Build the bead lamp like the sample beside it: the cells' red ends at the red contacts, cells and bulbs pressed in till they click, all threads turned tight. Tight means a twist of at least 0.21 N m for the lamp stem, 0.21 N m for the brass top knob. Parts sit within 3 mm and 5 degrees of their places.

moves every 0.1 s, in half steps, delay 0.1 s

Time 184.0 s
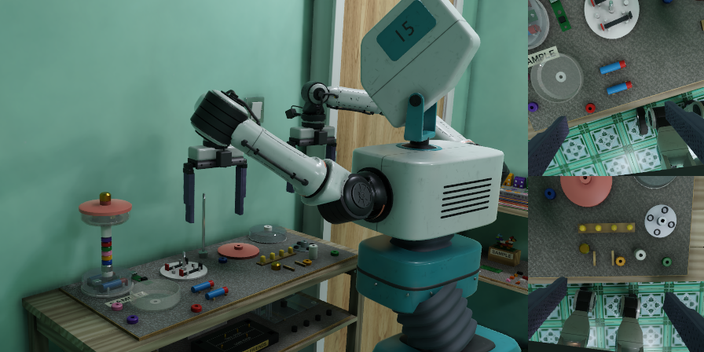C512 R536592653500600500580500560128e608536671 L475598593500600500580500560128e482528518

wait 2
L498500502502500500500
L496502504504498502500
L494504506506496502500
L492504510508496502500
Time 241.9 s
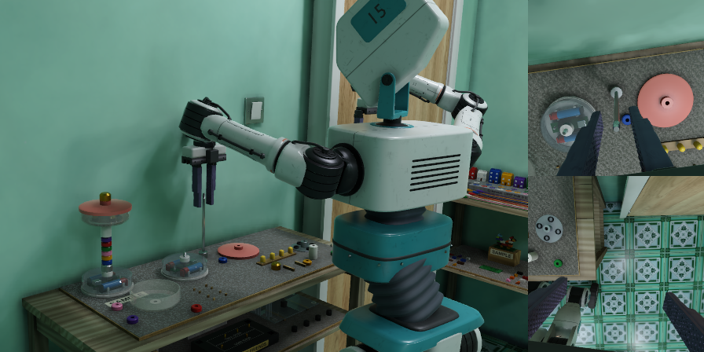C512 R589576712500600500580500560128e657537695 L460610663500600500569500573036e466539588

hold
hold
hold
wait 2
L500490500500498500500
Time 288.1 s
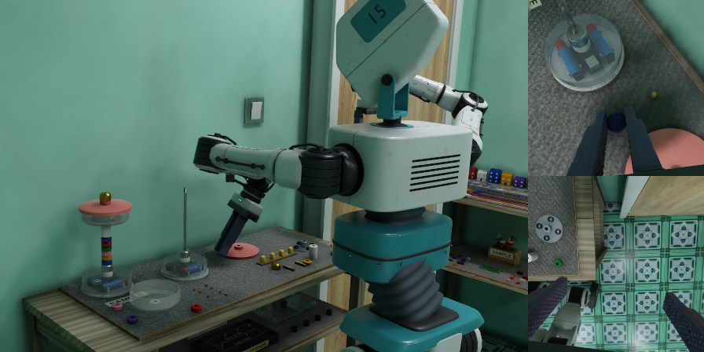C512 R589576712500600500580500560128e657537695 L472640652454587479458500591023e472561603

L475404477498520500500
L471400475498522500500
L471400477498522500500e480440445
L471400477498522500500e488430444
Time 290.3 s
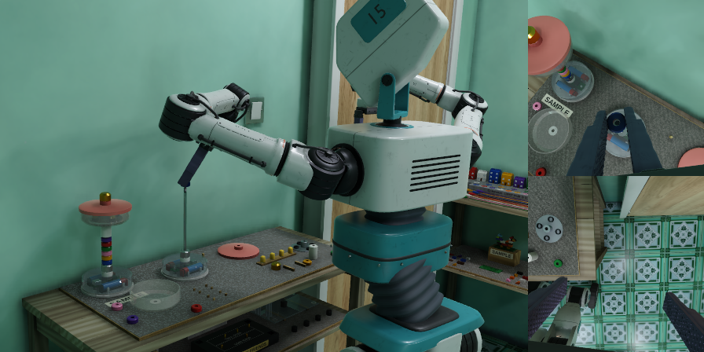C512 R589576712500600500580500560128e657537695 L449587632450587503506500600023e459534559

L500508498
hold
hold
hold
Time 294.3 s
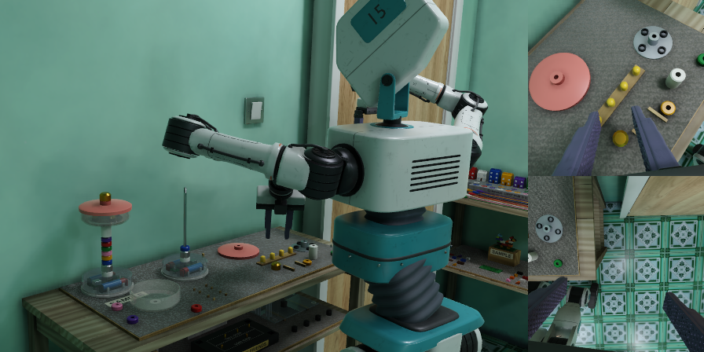C512 R589576712500600500580500560128e657537695 L517628652502587550600501494042e459546575

L589538521500566498500e524502559
L557532514500542500500
L526524507500520500500
L510512502500508498500
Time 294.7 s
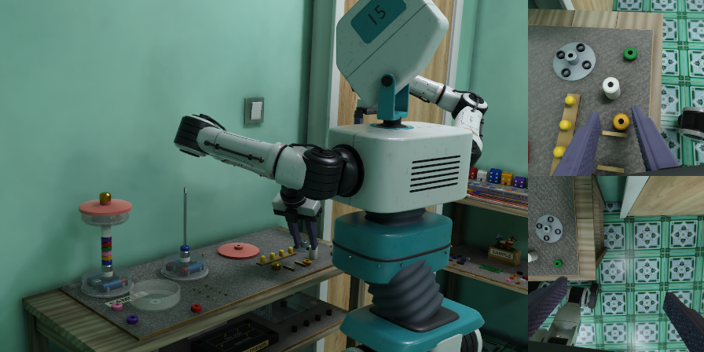C512 R589576712500600500580500560128e657537695 L537636656525587543586500448042e463548588

hold
hold
L498510502
L498520502
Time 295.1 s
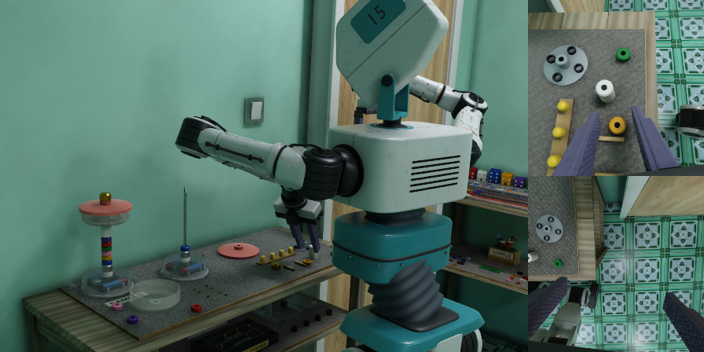C512 R589576712500600500580500560128e657537695 L538637657528587542584500445042e463548589

L500534502
L500542500
L500538500
L500526500
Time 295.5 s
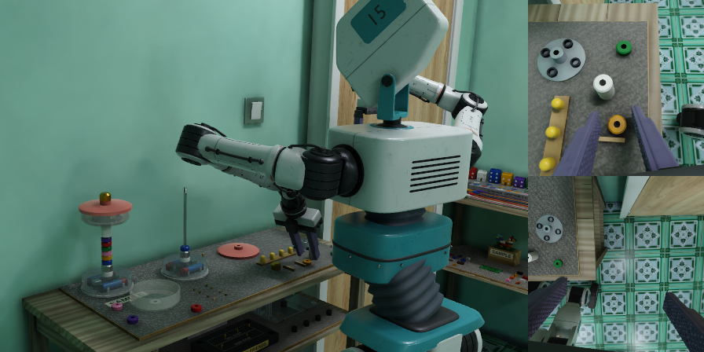C512 R589576712500600500580500560128e657537695 L538644657528587542584499445042e463554590

L500514500
hold
hold
L500500500500500500460
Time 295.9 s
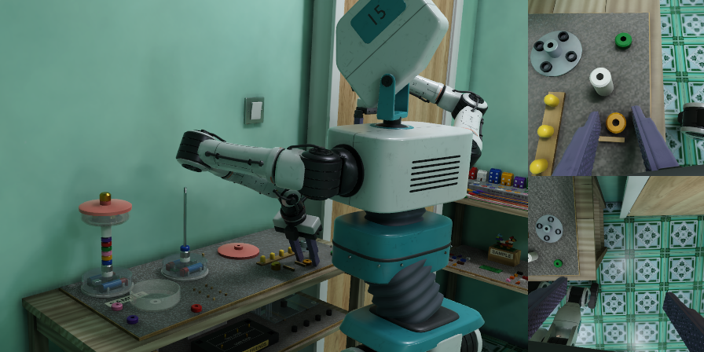C512 R589576712500600500580500560128e657537695 L538648657528587542584500445042e464557591

L500500500500500500460
L500500500500500500460
hold
L500500500500500500464
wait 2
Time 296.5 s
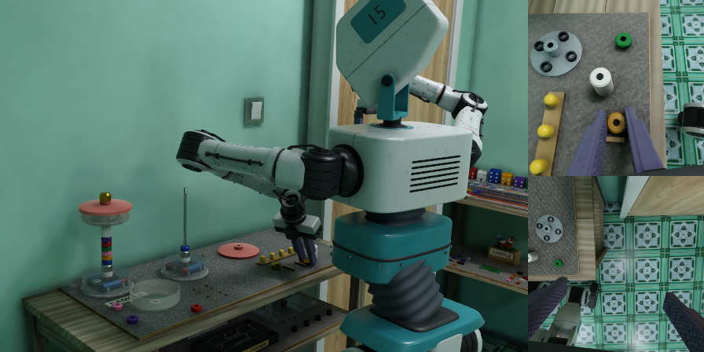C512 R589576712500600500580500560128e657537695 L538648657528587542584500445025e464557591

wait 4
L498488500
L494472498500498500500
L478448495500490500500
L462428492500482500500
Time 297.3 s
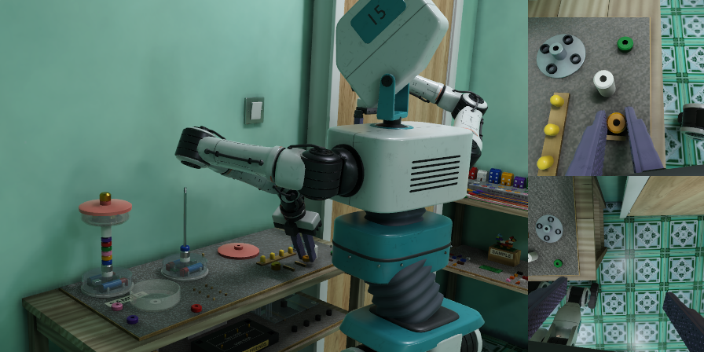C512 R589576712500600500580500560128e657537695 L537644657527587542585500447025e463555590

L443414486500474500500
L431406483500470502500e487436426
L427406481498468500500
L423410481498466500500
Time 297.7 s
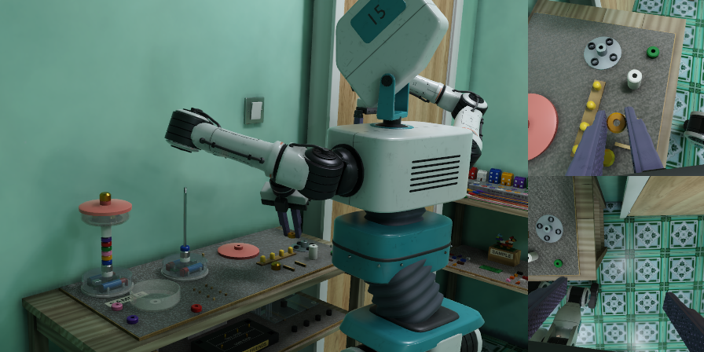C512 R589576712500600500580500560128e657537695 L523624653517586547594500465025e460543576

L411422479500466500500
L401434476500468500500
L395442472498468500500e501494412
L391446470498466502500
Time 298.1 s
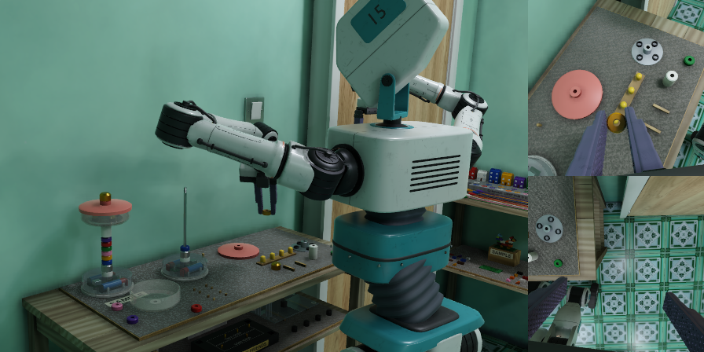C512 R589576712500600500580500560128e657537695 L503607648506586550599499490025e458537556

L391448470500466502500
L389448470500466502500
L389448470498466500500
L389448470498466500500e508504460
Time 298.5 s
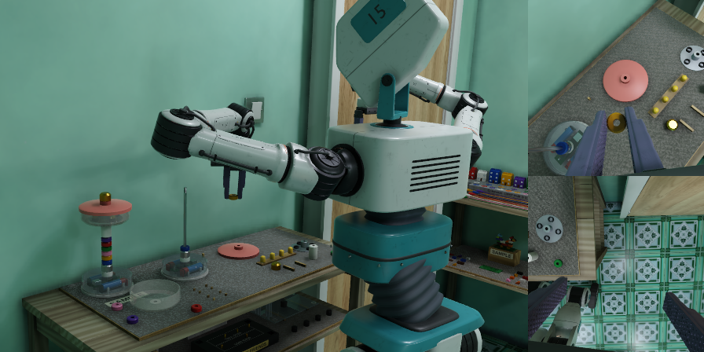C512 R589576712500600500580500560128e657537695 L479595641493586550599499515025e459539538

L389450470500466502500e509502468
L395454470500468502500e507502478
L415470475498474502500
L439490482498480502500
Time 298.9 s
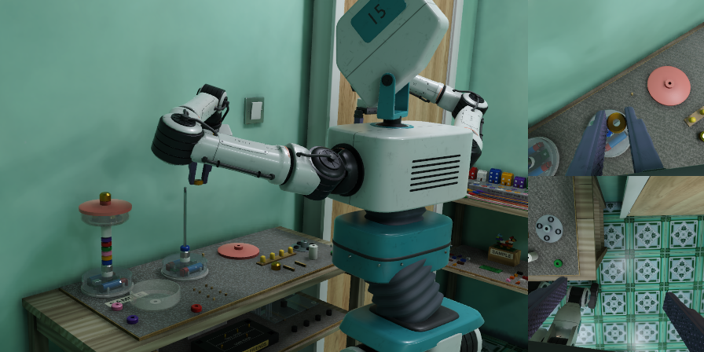C512 R589576712500600500580500560128e657537695 L456585635482587546592499539025e461541531

L468504493500488502500
L488512498
hold
hold
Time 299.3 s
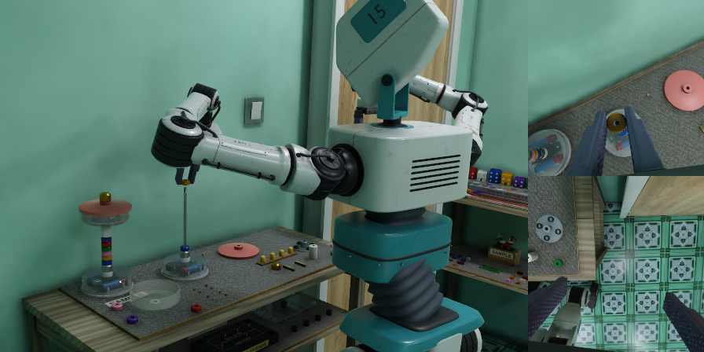C512 R589576712500600500580500560128e657537695 L450586633477587544589500545025e461542530

hold
L500504500
L500506500
L500510500
L500514502
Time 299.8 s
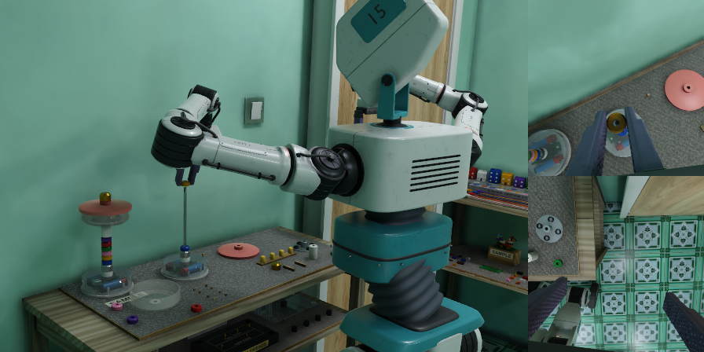C512 R589576712500600500580500560128e657537695 L450586633477587545589500545025e461542529

L500512502
L500510500
hold
hold
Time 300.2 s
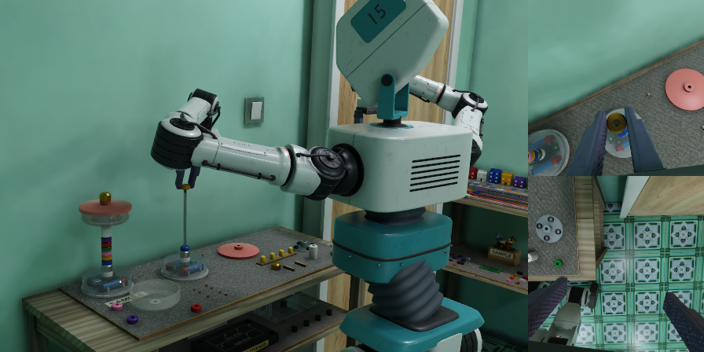C512 R589576712500600500580500560128e657537695 L450589633478587545589500545025e461543529

hold
L500514500
L500530500
L500546500
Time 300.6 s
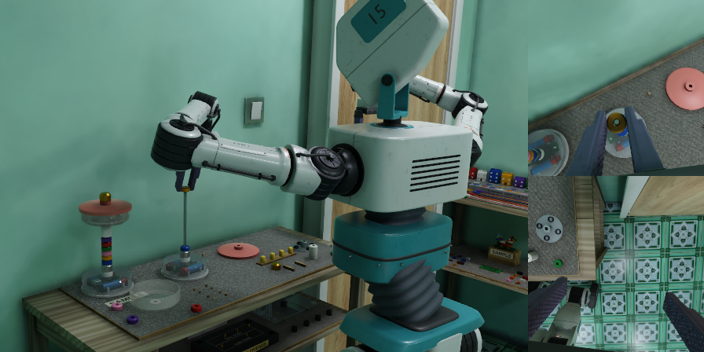C512 R589576712500600500580500560128e657537695 L450591633477587545589500545025e461543529

L500566498
L500568500
L500564500
L500564500e498512500
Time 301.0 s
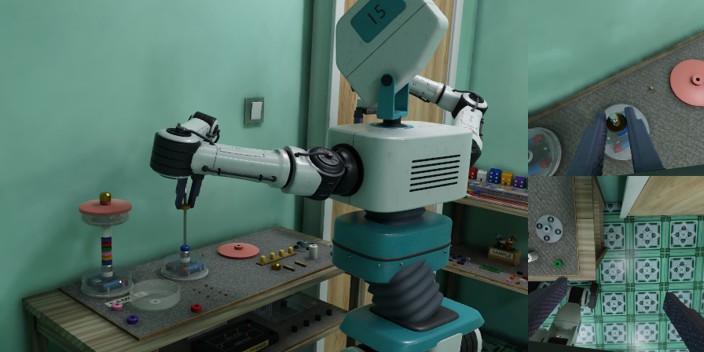C512 R589576712500600500580500560128e657537695 L450604633477587545589500545025e460547528

L500564500e498508500
L500564500e498508500
L502564498
L502558500
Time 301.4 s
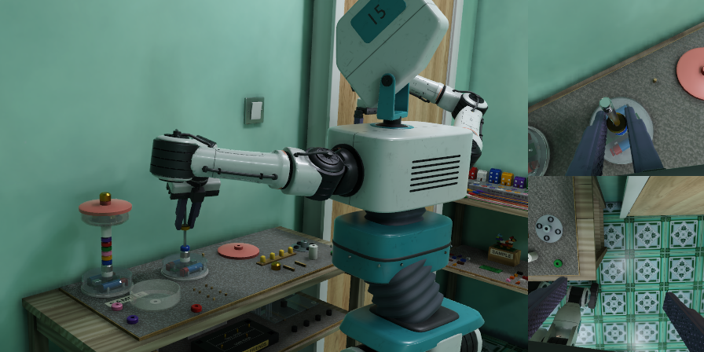C512 R589576712500600500580500560128e657537695 L450619633477587545589500545025e460550529

L500552500500500500511
L500536498
L500518498
L500508500
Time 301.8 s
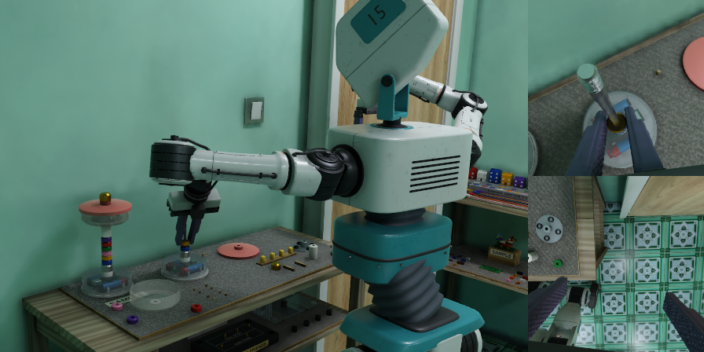C512 R589576712500600500580500560128e657537695 L450628633477586545589500545033e459552530

hold
hold
hold
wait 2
L506500490
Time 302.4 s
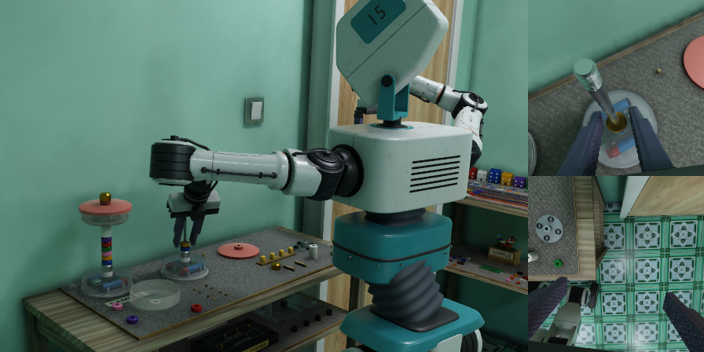C512 R589576712500600500580500560128e657537695 L450629633477586545589500545036e459552531

L511500478500498500500
L516504455500488500500
L519512433500474500500
L507516412500450500500
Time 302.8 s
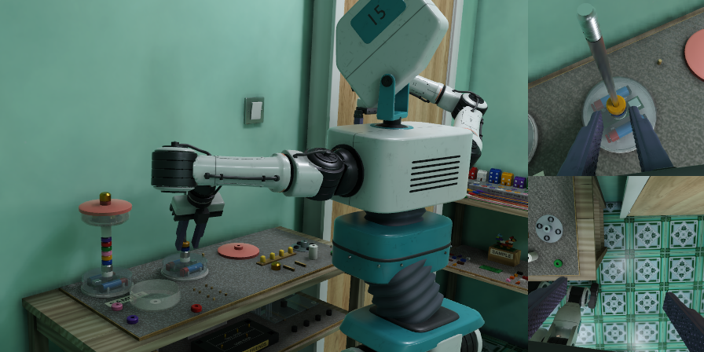C512 R589576712500600500580500560128e657537695 L453630626474586543586500551036e460554525

L486516398500432500507
L460510395500430500500
L438504398498436498500
L426500405498454498500
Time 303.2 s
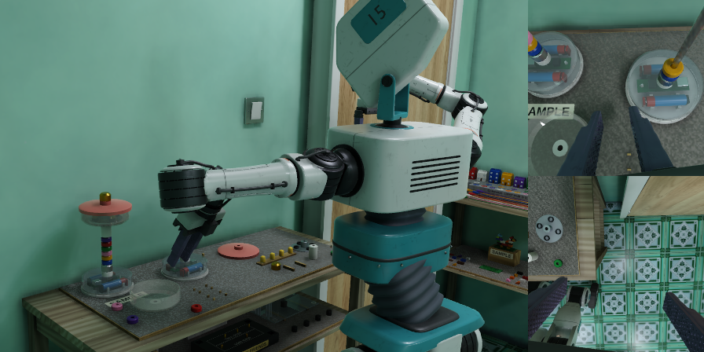C512 R589576712500600500580500560128e657537695 L447632604457586527553500585036e466561514

L420502411498468500500
L418506411498464500500
L417508415500454500500
L425514423500446502500
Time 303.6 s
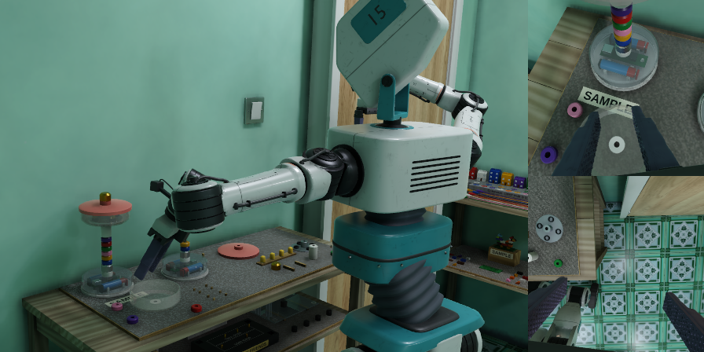C512 R589576712500600500580500560128e657537695 L430633584452587512524500597043e474566503

L437520432498444502500
L460520456498460500500
L481516479500480500500
L494508492500492502500
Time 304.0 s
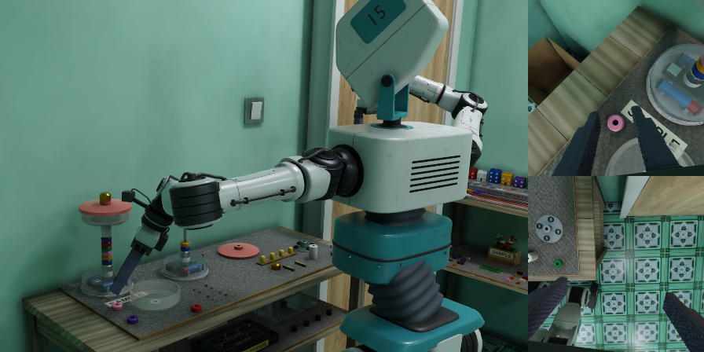C512 R589576712500600500580500560128e657537695 L418637571451587495491500600043e473565504

hold
L500500502
hold
hold
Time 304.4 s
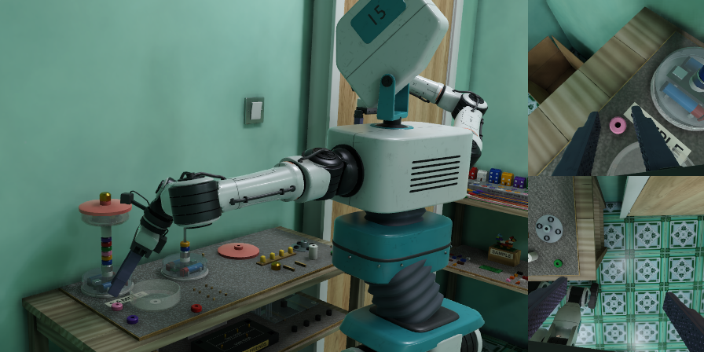C512 R589576712500600500580500560128e657537695 L418638571450586494488500599043e473565504

hold
L500508500
L500520500
L500534498
L500542500
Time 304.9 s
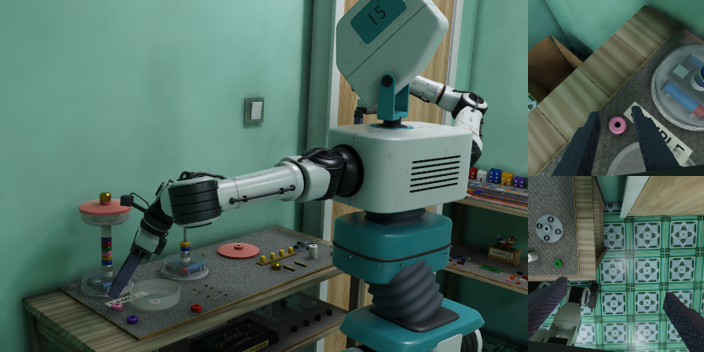C512 R589576712500600500580500560128e657537695 L418640571450587494488500599043e472564505

L500536500
L500526500
L500514500
hold
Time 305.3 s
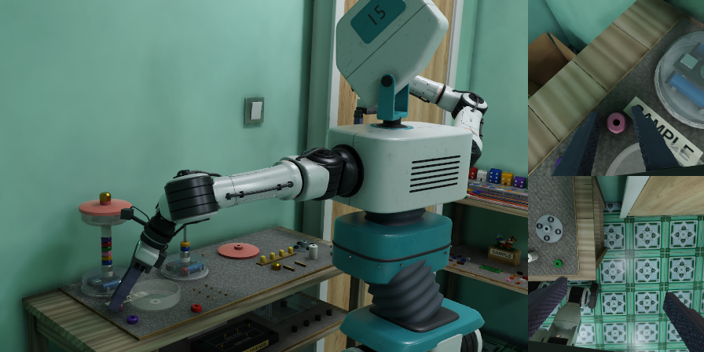C512 R589576712500600500580500560128e657537695 L418647571450586494489500599043e471564507

hold
L500500500500500498460
L500500500500500500460
L500500500500500500460
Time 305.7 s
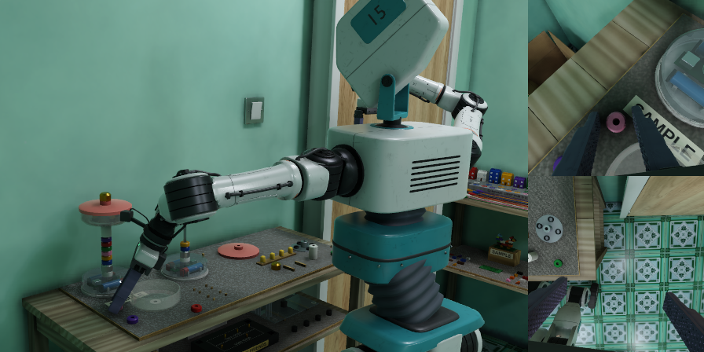C512 R589576712500600500580500560128e657537695 L417648571451587494489500599039e471564507

L502500500500500500472
hold
hold
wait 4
L500490500
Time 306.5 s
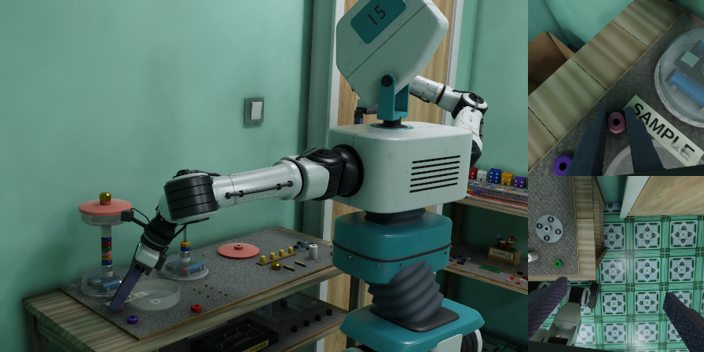C512 R589576712500600500580500560128e657537695 L418648571450587494489500599025e471564507

L502474504
L509446516
L513422528500502500500
L520408541498506500500
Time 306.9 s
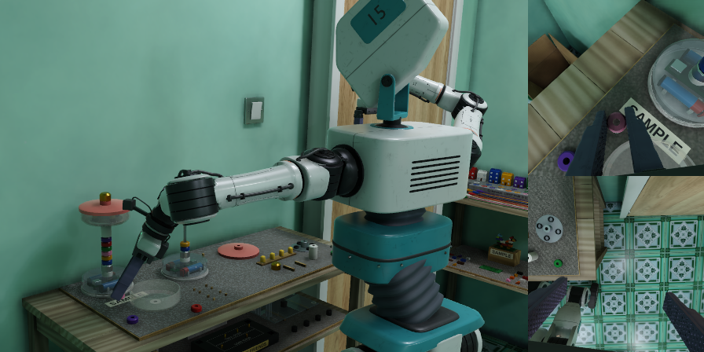C512 R589576712500600500580500560128e657537695 L419639573450587495489500599025e471564506

L526402551498506500500
L528402557500506500500
L530406561500506500500
L535416571500506500500
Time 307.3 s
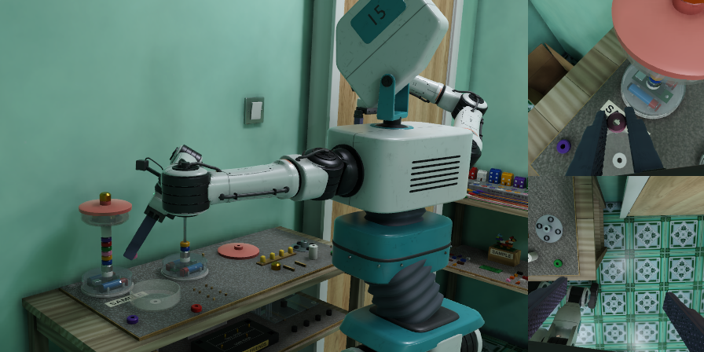C512 R589576712500600500580500560128e657537695 L425618585450586497494500600025e468561511

L541428580500506500500e465450573
L545434586500506500500e467444583
L546436588500506500500
L546440590500506498500
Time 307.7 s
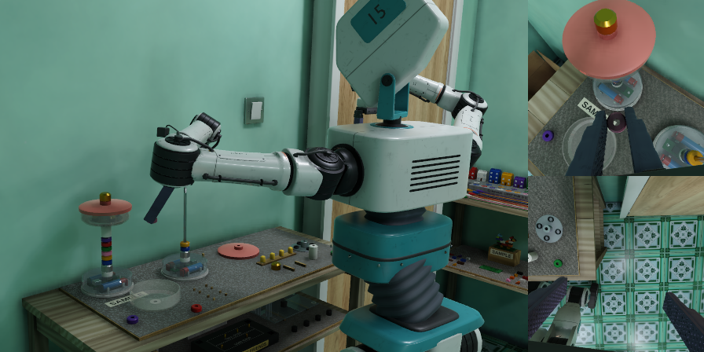C512 R589576712500600500580500560128e657537695 L434601603450586499498500600025e460551526

L546440590500506498500
L548440590500508500500
L545444586
L535462569502506500500
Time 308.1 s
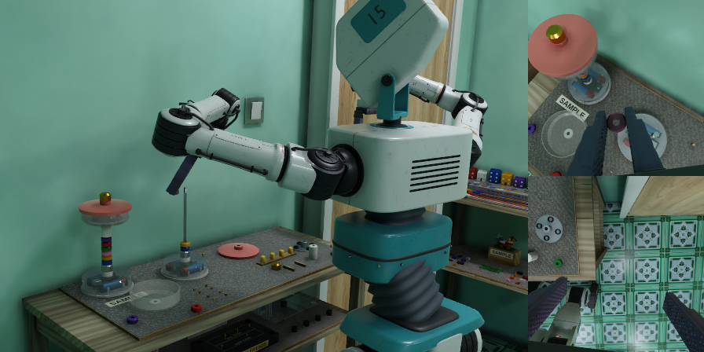C512 R589576712500600500580500560128e657537695 L445588623450587501503501600025e457540548

L524484549
L513502526
L504512510
hold
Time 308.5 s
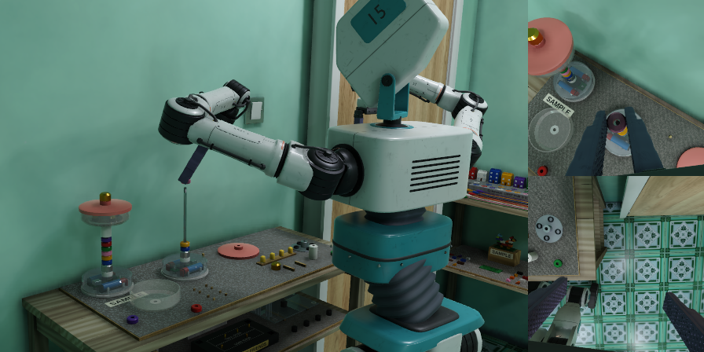C512 R589576712500600500580500560128e657537695 L449585632450587503505500600025e459535560

L498504498
hold
hold
L500502500
L498506500
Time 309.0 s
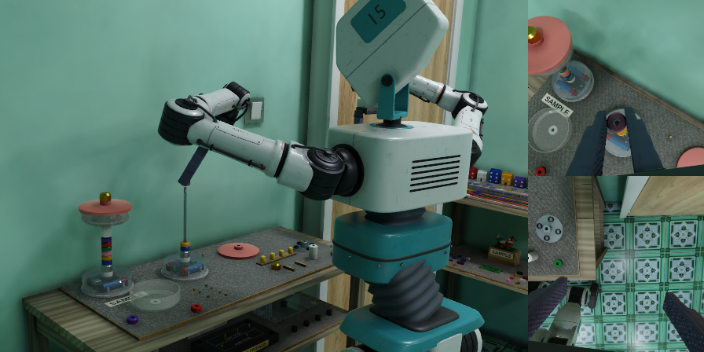C512 R589576712500600500580500560128e657537695 L449586632450587503505500600025e459536560

L498510500
L498512498
L500512500
L500508500
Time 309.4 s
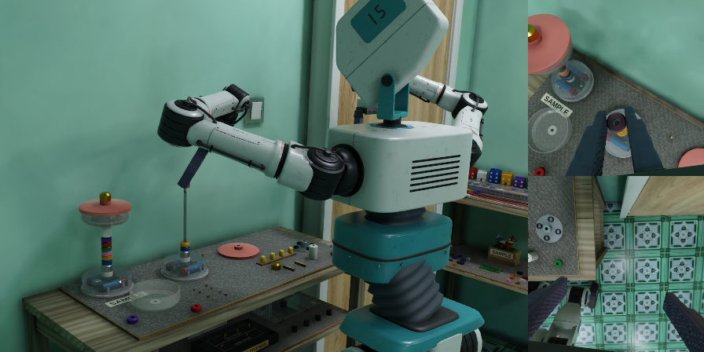C512 R589576712500600500580500560128e657537695 L449588632450587503505500600025e458537559

L500504500
hold
hold
L500512500e500498498
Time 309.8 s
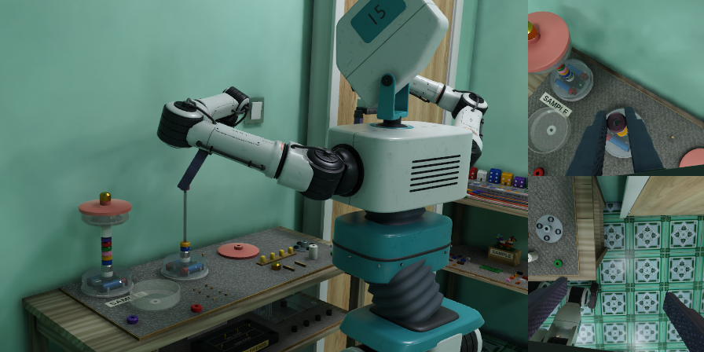C512 R589576712500600500580500560128e657537695 L449589632450587503505500600025e458537559

L500528500e500500500
L500544500e496512500
L500562500
L500588500
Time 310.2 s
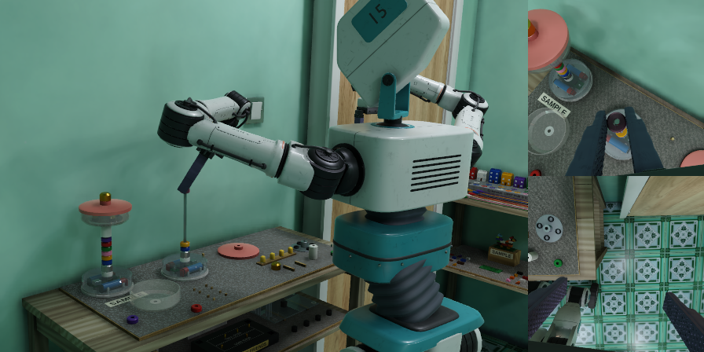C512 R590575712500600500580500560128e657536695 L449591632448586504505499600025e458537559

L496570502
L502558500
L500560500
L498562500
